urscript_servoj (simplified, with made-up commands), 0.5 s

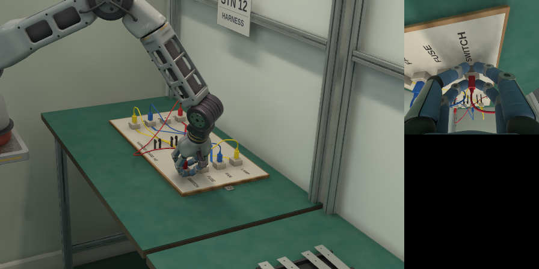R joints 32 56 91 -146 -51 -49, 786 -200 46, 6 48 -88, -99 15 1, 4, tips 18 -10 146, 18 10 146, -18 12 146, -18 -12 147. Torso joints 473. Base. Camera 54 -1577 817, 45 80 -39, 88 -48 4
servoj([0.5506, 0.9714, 1.5940, -2.5437, -0.8933, -0.8495])
rq_move(247)
set_thumb([0.018, -0.010, 0.146])
set_index([0.018, 0.010, 0.146])
set_middle([-0.018, 0.012, 0.146])
set_ring([-0.018, -0.012, 0.147])
set_torso([0.473])
set_base([0.000, 0.000, 0.0000])

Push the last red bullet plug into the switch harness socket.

servoj([0.5521, 0.9805, 1.5866, -2.5355, -0.8966, -0.8596])
set_middle([-0.018, -0.016, 0.132])
set_ring([-0.018, 0.016, 0.133])
set_base([0.000, 0.000, 0.0001])
